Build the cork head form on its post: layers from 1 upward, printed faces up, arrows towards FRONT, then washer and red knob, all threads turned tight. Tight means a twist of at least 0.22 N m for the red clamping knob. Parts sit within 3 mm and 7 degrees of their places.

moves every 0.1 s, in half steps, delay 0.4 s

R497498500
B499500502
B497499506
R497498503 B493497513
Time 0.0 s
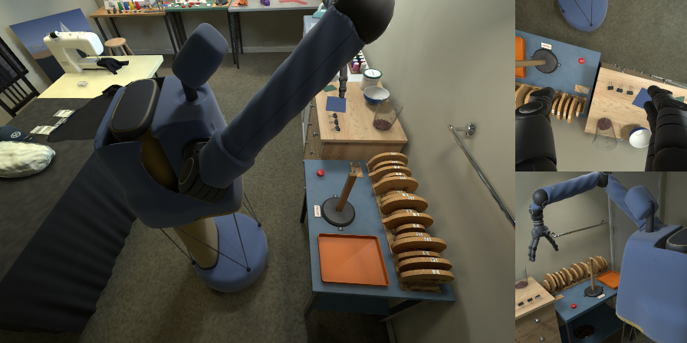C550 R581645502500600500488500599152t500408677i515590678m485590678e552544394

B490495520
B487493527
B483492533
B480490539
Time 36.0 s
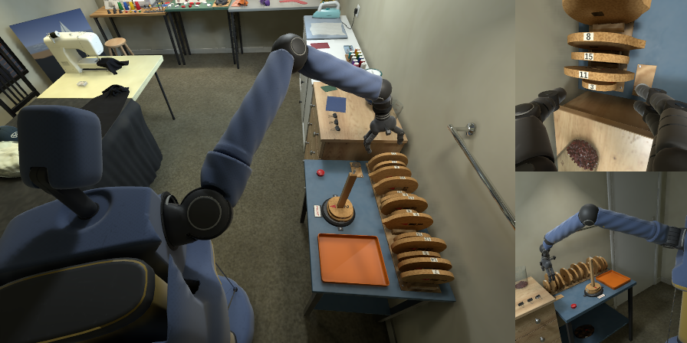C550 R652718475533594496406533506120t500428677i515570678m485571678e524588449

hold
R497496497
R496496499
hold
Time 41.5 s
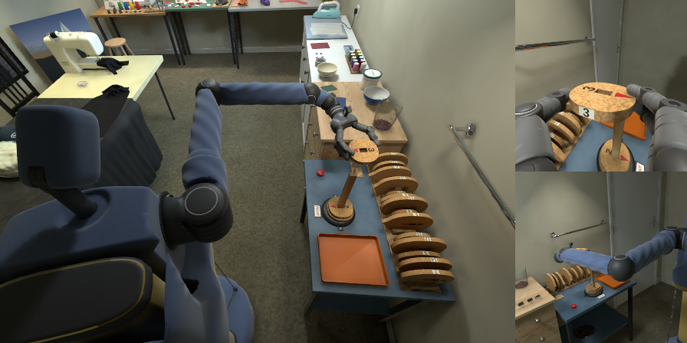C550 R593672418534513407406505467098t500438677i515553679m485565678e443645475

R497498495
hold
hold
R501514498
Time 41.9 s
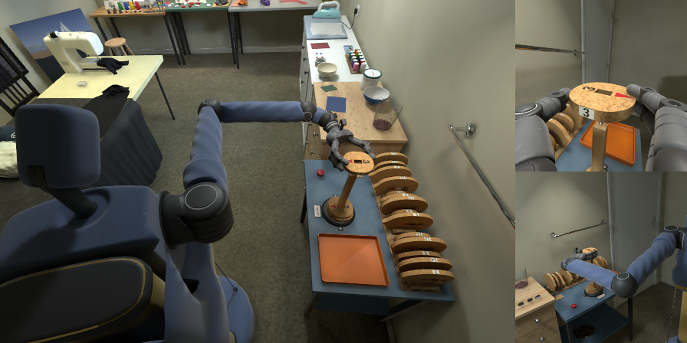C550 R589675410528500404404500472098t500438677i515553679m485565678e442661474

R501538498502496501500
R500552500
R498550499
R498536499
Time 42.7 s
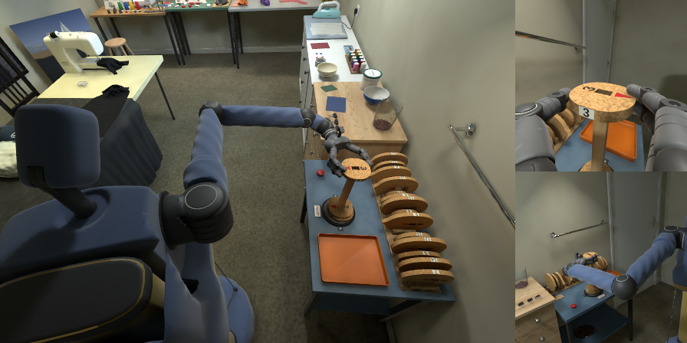C550 R589687410530500405405499470098t500438677i515553678m485565678e442663473

R498510499
R500520497
R498540496
R497566497
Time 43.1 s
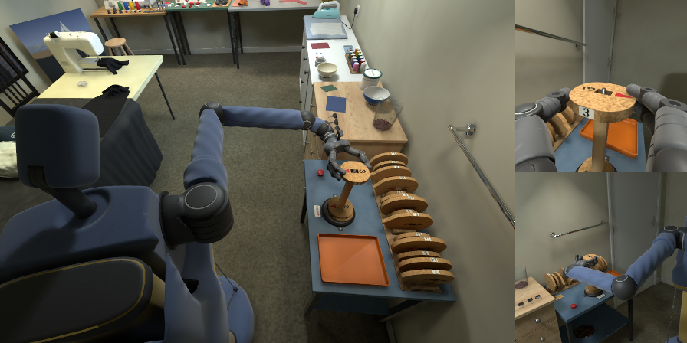C550 R589690410531501405405500469098t500438677i515553678m485565678e442663473

R498588499
R500600497506500502500
R500602497510500504500
R498600499513500503500
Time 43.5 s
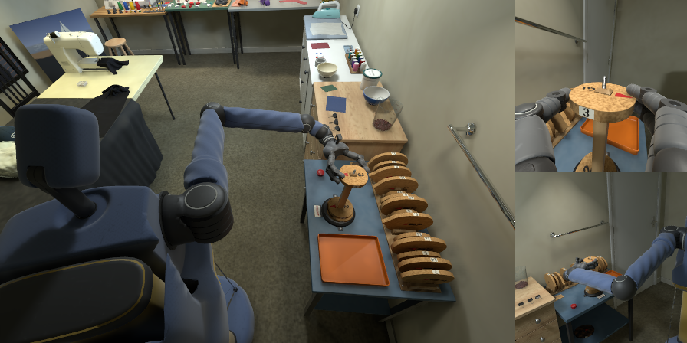C550 R589699410531501405405500469098t500438677i515553678m485565678e444665473

R500600497514500505500
R500598497514500505500
R498596499514500505500
R498584499513500503500e546492503
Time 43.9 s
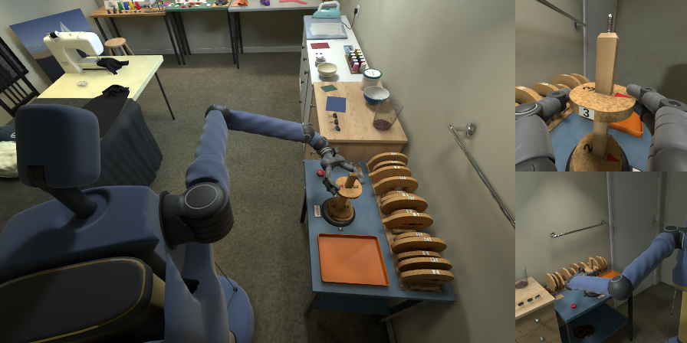C550 R589720410530506405405500469098t500438677i515553678m485565678e450666474

R498566499511500502500
R498540499509500502500
hold
hold
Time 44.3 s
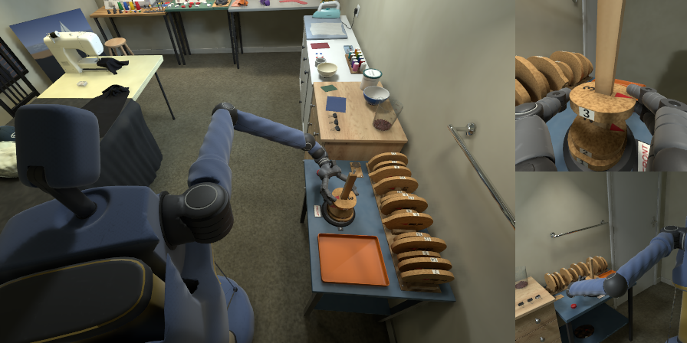C550 R589741410530515406405500470098t500439677i515553678m485565678e458665474

R498496499t500513499
Rt500506500i500499500m500491501
R497496500t500499500i500501500m500501500
R497496503t500498500i500502500m500502500
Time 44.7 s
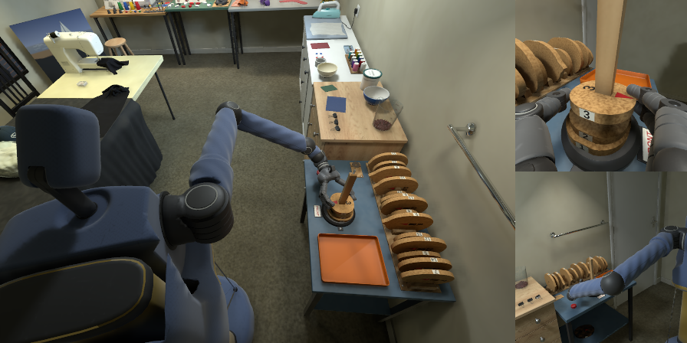C550 R589747410530518406405500470098t500439677i515553678m485565678e460664474

R497496503t500497500i500503500m500503500
R496494505t500497500i500505500m500503500
R496494505t500492500i500514500m500508500
R498494506t500491500i500516500m500509500
R496494507t500493500m500505500
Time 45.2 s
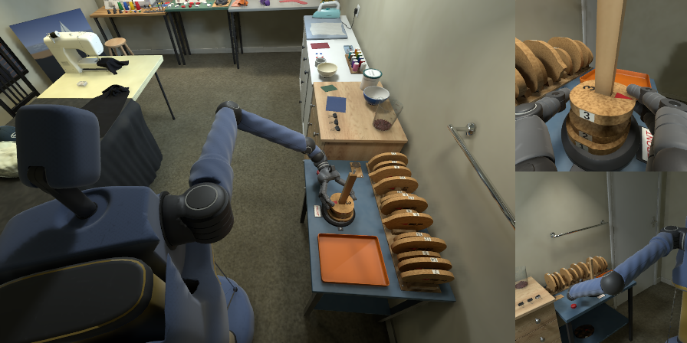C550 R589747411530518406405500470102t500436677i515554678m485568678e460663475

R492480515503500500500m500499500
R492464525506500500500m500495500
R498440538513500498500
R509426548520502499500
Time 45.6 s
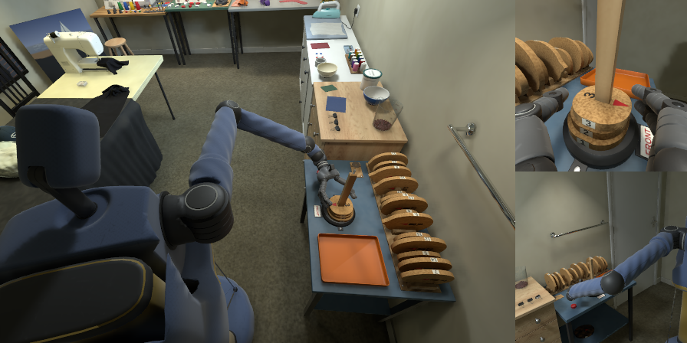C550 R588746412530519406405500470121t500428677i515568679m485576678e460663475

R540416551534502498500
R572418545546502496500
R594422529555504495500e590362488
R602430515559504496500e596374478
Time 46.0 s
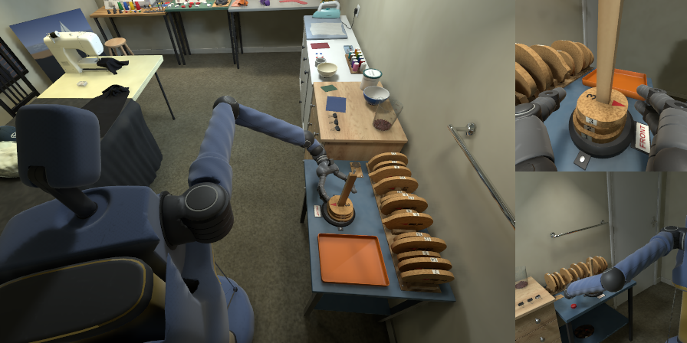C550 R588738419530524408405502470122t500427677i515571679m485572678e459650476

R607436490562502493500e600378468
R608444465563500492500
R606456436565500490500
R604468415562500490500
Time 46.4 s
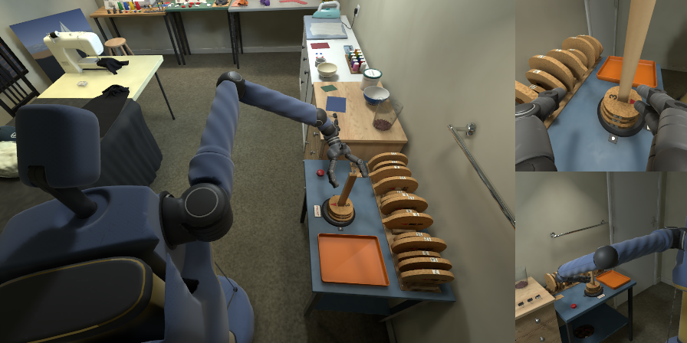C550 R604723428529553420404514475122t500427677i515571679m485572678e475621474

R591486399560502492500
R579500389559502493500
R561514385555502495500
R543524394546502496500e635450398
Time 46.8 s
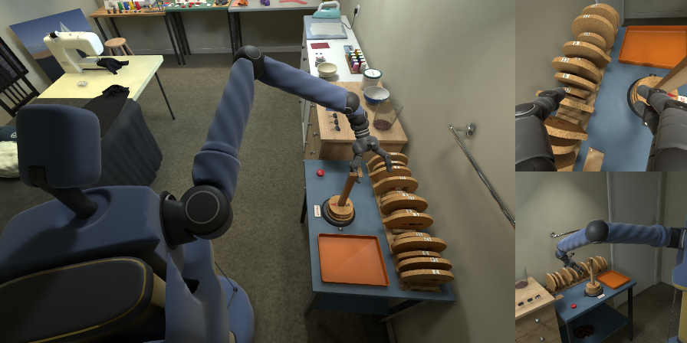C550 R627713421531581450405528486122t500427677i515571679m485572678e498594463

R526524416535502496500
R515516441523502499500
R505506470511500499500
hold
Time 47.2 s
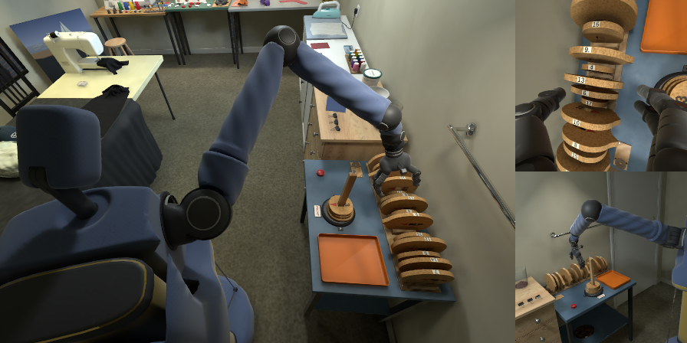C550 R643715400533593484406534500122t500427677i515571679m485572678e526578443

R498498496
hold
hold
hold
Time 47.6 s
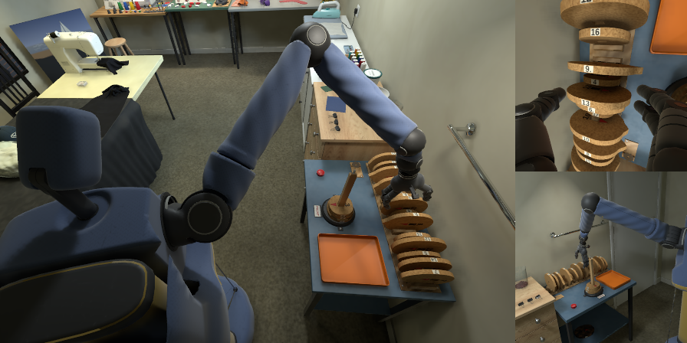C550 R646718391534594498406534506122t500427677i515571679m485572678e535576435

R508522497
R517550496
R528576495
R532586496
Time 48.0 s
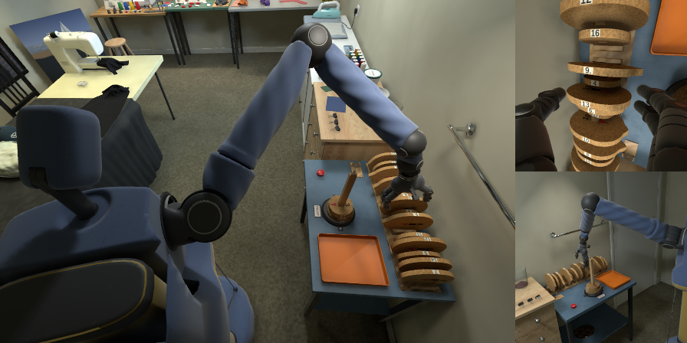C550 R646718390534594498406534506122t500427677i515571679m485572678e535576434

R531590495
R527582494
R521562494
R514540496
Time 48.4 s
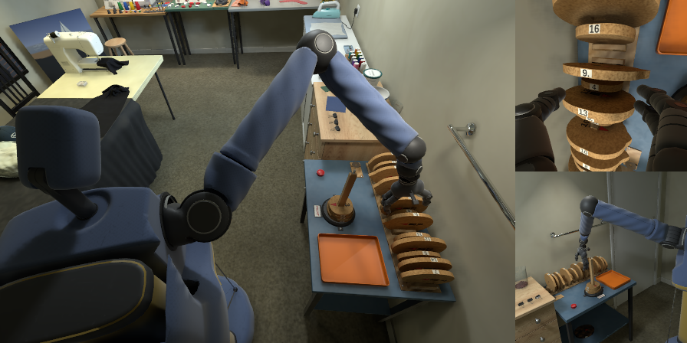C550 R651730390534594497406534506122t500427677i515571679m485572678e544586433

R504518498501500498500e522518487
hold
hold
hold
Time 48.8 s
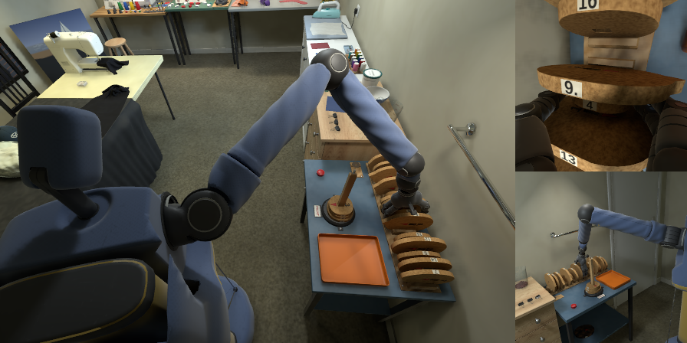C550 R656747390534594497406534506122t500427677i515571679m485572678e552595431

hold
hold
R500496497t500508500i500493500m500492500
Rt500511500i500489500m500489500
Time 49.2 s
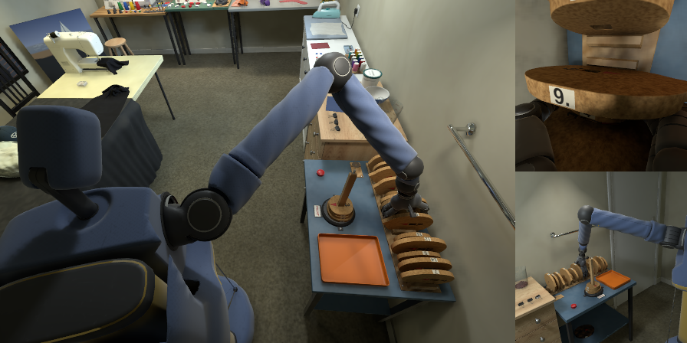C550 R657748390534594498406534506122t500427677i515571679m485572678e553595430

Rt500511500i500489500m500489500
Rt500497500i500501500m500501500
Rt500501500i500499500m500497500
Rt500508501i500494501m500493501
Rt500514501i500490501m500489501
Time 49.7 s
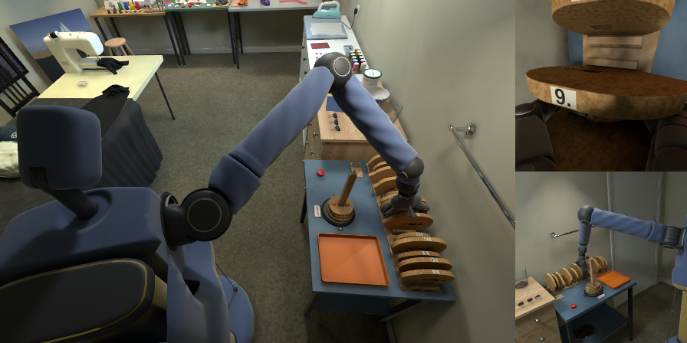C550 R657748390534594498406534506111t500432677i515565678m485565678e553595430

hold
R498496499t500516500i500488500m500487500
hold
R496482499t500515500
R491462498
R480434498
R465408501
R451384505
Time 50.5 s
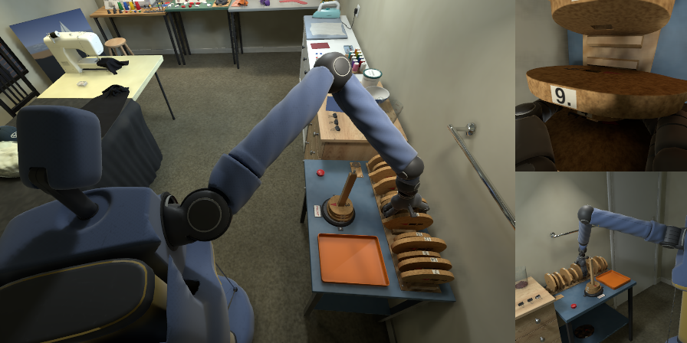C550 R657748390534594498406534506108t500433677i515564678m485563678e553595430

R444372504e430424513
R441368504494500500500
R439368505486500501500
R443374511472500502500
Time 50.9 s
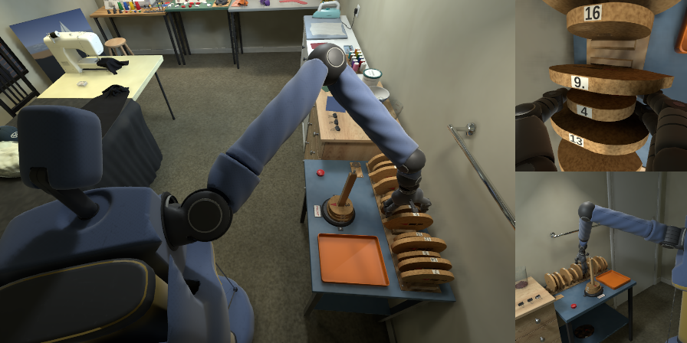C550 R652733390534594498406535506108t500433677i515563678m485563678e542584434

R444384515453500502500
R447392518439500500500e356562603
R446398519432498499500e359594603
R447404518431498500500e372614595
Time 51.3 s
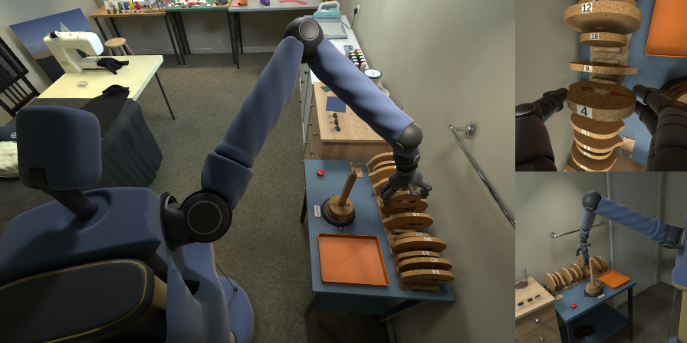C550 R639706391535593492406535504108t500433677i515563678m485563678e519571441

R447414518432500502500e386616578
R444426518434500503500e399626566
R438446522436500503500e407644557
R434462527438500504500e411658550
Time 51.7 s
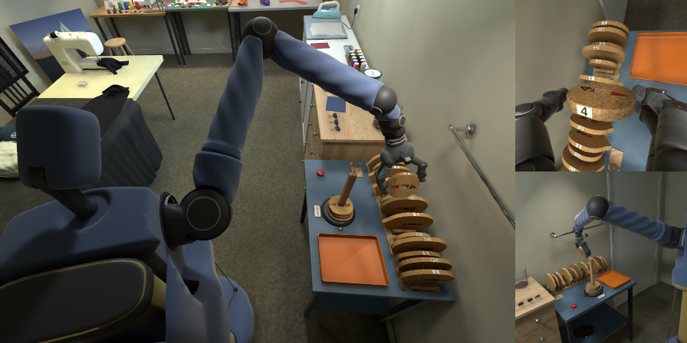C550 R628684394536582456407534488108t500433677i515563678m485563678e489585461

R423480533437504506500e410650538
R412498537435506507500e412638524
R406516540438508507500e416648514
R405530542442508505500e420668507
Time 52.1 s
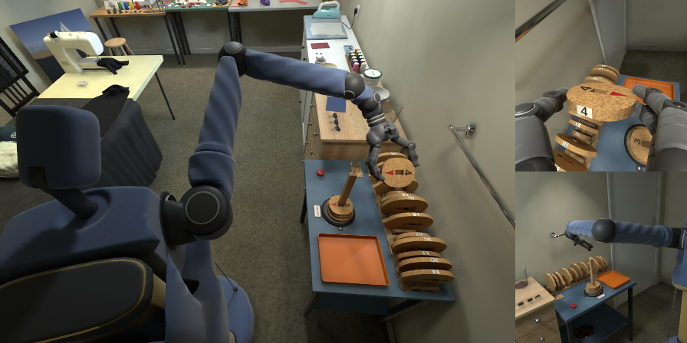C550 R616670398536555425407524473108t500433677i515563678m485563678e467611473

R420534534454508504500e436656494
R441530525466508502500e458616490
R465518512480506501500e483570493
hold
